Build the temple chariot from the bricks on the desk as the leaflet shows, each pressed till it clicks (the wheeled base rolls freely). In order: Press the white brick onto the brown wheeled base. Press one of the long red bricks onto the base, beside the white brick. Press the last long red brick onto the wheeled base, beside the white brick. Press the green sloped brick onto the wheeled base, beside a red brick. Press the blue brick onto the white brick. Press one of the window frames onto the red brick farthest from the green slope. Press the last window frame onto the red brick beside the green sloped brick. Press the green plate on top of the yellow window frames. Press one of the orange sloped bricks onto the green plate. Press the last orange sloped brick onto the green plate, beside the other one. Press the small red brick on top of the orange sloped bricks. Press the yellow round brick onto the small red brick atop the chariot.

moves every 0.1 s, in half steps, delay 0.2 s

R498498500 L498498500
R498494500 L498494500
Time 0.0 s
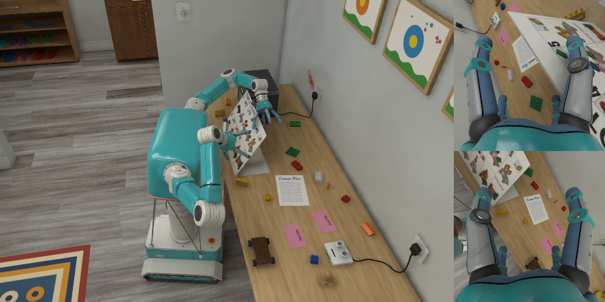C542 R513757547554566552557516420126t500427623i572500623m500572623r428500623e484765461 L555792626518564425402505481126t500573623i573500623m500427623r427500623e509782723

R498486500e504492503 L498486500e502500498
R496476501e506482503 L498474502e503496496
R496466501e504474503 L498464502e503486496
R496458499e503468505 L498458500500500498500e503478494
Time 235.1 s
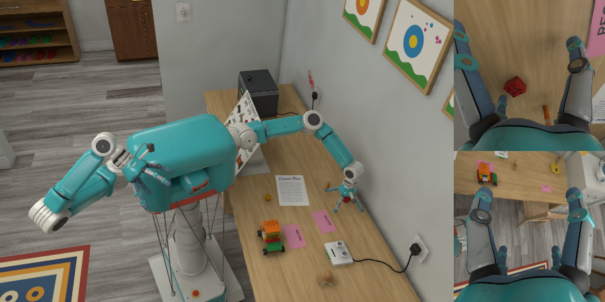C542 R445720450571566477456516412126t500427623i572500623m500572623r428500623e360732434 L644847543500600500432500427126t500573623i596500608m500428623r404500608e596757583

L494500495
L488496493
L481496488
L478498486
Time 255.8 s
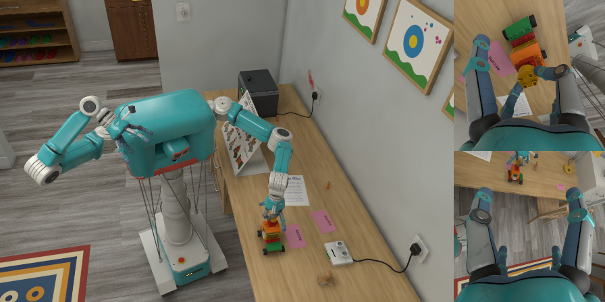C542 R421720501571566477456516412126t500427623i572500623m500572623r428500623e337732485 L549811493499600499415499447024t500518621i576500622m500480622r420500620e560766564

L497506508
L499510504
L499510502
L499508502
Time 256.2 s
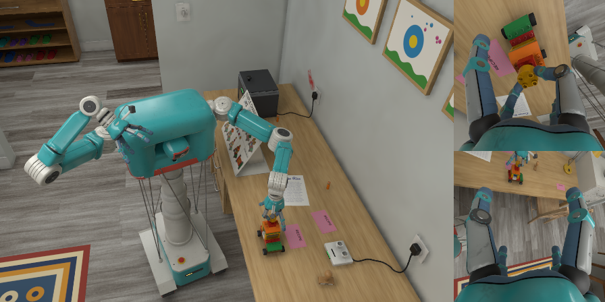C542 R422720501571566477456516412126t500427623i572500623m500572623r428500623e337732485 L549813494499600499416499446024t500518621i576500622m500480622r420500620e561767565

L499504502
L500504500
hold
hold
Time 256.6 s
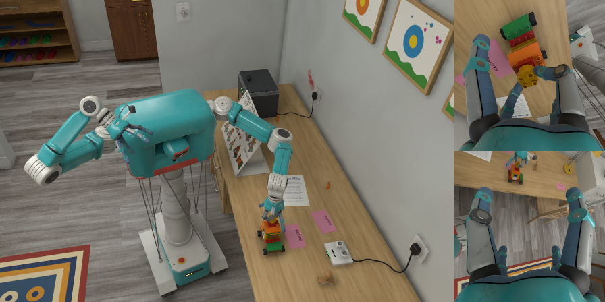C542 R422720501571566477456516412126t500427623i572500623m500572623r428500623e337732485 L549815494499600499416499446024t500518621i576500622m500480622r420500620e561768566

L500506503
L500512503
L500516503
L500520503
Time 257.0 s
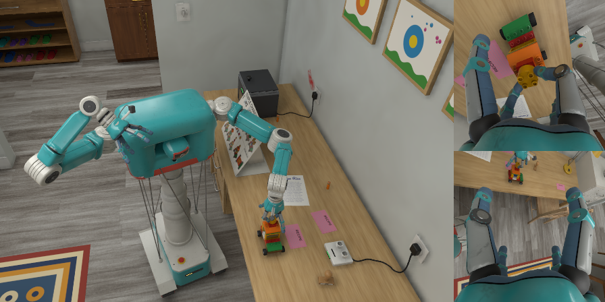C542 R421720502571566477456516412126t500427623i572500623m500572623r428500623e337732485 L549815493499600499416498446024t500517621i576500622m500480622r420500620e561768565

L500520503
L500522503t500471478m500541466
hold
hold
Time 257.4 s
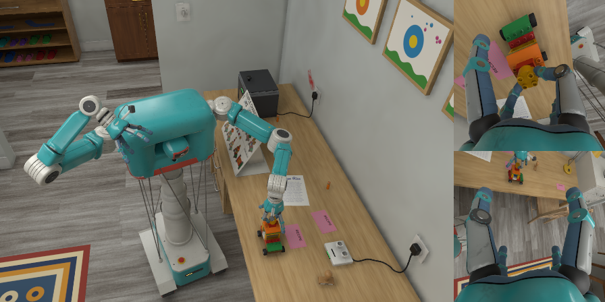C542 R421720502572566477456516412126t500427623i572500623m500572623r428500623e337732485 L549816493499600498416498446024t500517621i576500622m500480621r420500620e561769566

L499514504t500477485m500534476r497500498
L501508506t500491496m500514494r499500499
L500504503t500501500m500500501r499500500
L500502503t500502500m500498500
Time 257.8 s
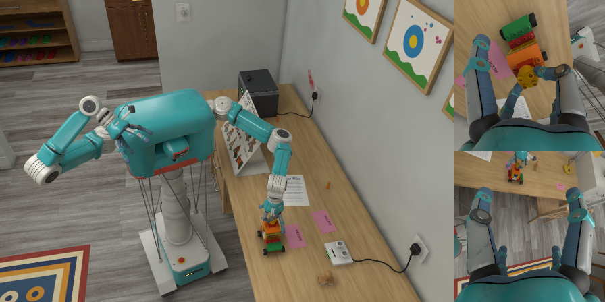C542 R421720502571566477456516412126t500427623i572500623m500572623r428500623e337732485 L549816493499600498416499446024t500518621i576500622m500480621r420500620e561769565

L500500503t500502500m500497500
L500496503t500503500m500497500
L499492502t500513501i510500495m500488501r492500495
L497484500498500499500t500515501i513500493m500488501r489500492
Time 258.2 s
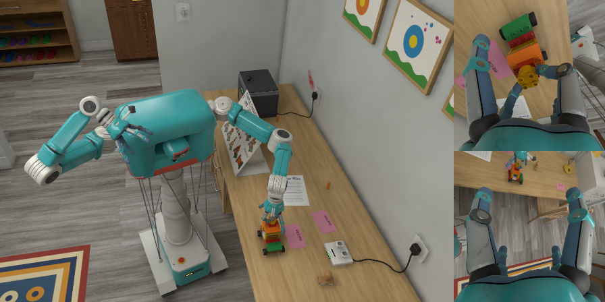C542 R422720501571566477456516412126t500427623i572500623m500572623r428500623e337732485 L549816494499600499416499446031t500521621i576500622m500477622r419500620e561769566

L490458503494502498500t500510501i511500493r490500493
L478432503488506499500i508500494r493500495
L444434510477512497500i507500494
L411452520466518494500i508500494
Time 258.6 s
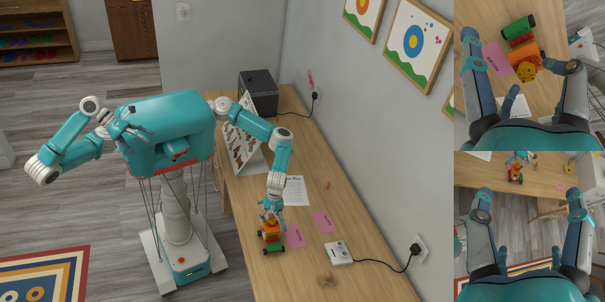C542 R422720501571566477456516412126t500427623i572500623m500572623r428500623e337732485 L548810494500600496415498447055t500535623i587500616m500466623r411500614e561767566

L395466525459522491500r497500497
L390472524457524490500r497500497e508520519
L392476522460522489500r495500495
L400478521463520489500r495500496
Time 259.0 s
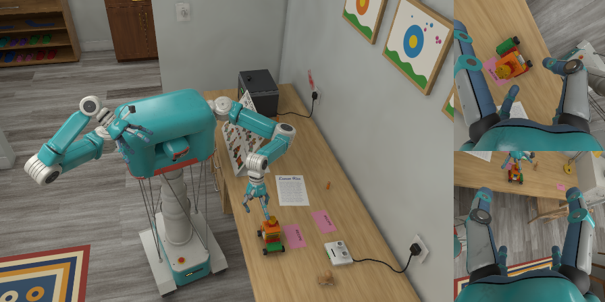C542 R422720502571566477456516412126t500427623i572500623m500572623r428500623e337732485 L532801496503596473409491459057t500535623i595500609m500465623r408500613e565765572

L417482519470516490500
L439486514478512493500r498500498
L467492507488508496500r498500498
L490496503496502499500
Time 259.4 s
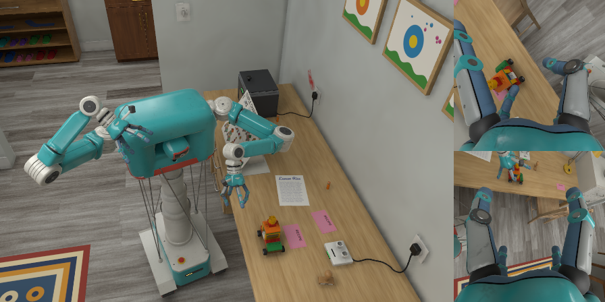C542 R421720502571566477456516412126t500427623i572500623m500572623r428500623e337732485 L509796500505584446403491477057t500535623i596500609m500465623r405500610e564769570

L499498502
L500498503500500500500
hold
hold
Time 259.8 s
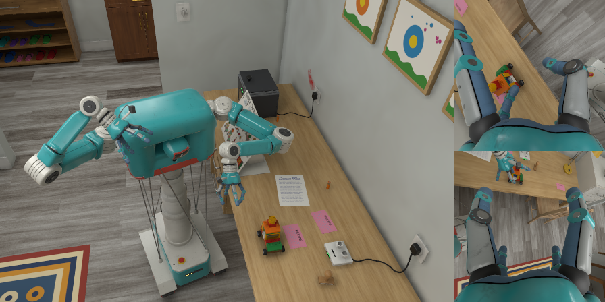C542 R422720501571566477456516412126t500427623i572500623m500572623r428500623e337732485 L506796500504582442403491479057t500535623i596500609m500465623r404500609e563769569

L500498500
hold
hold
hold
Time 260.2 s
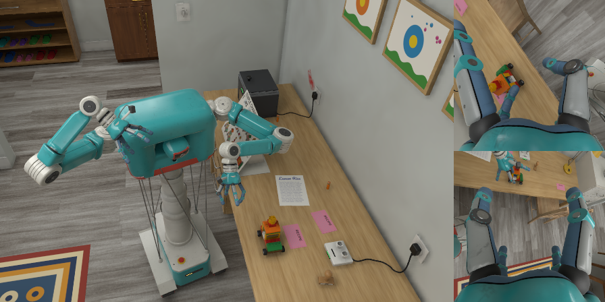C542 R422720501571566477456516412126t500427623i572500623m500572623r428500623e337732485 L506796500504582443403491479057t500535623i596500609m500465623r404500609e563769569

hold
hold
hold
hold
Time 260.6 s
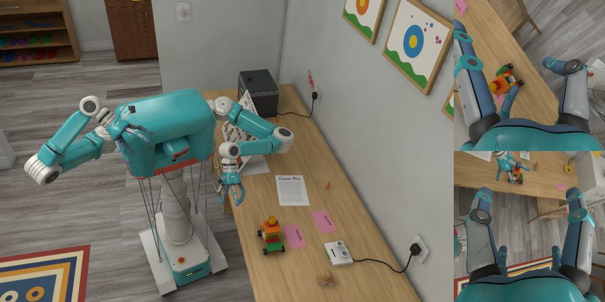C542 R421720501571566477456516412126t500427623i572500623m500572623r428500623e337732485 L506796500504582443403491479057t500535623i596500609m500465623r404500609e563769569

hold
hold
hold
hold
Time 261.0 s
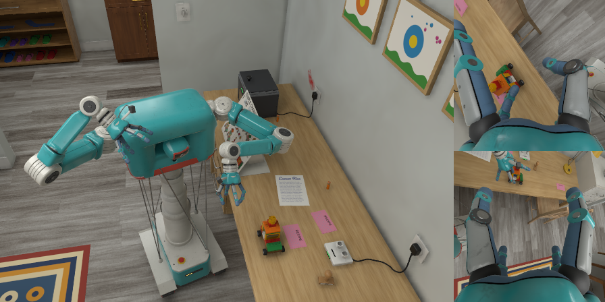C542 R421720501571566477456516412126t500427623i572500623m500572623r428500623e337732485 L506796500504582443403491479057t500535623i596500609m500465623r404500609e563769569

done
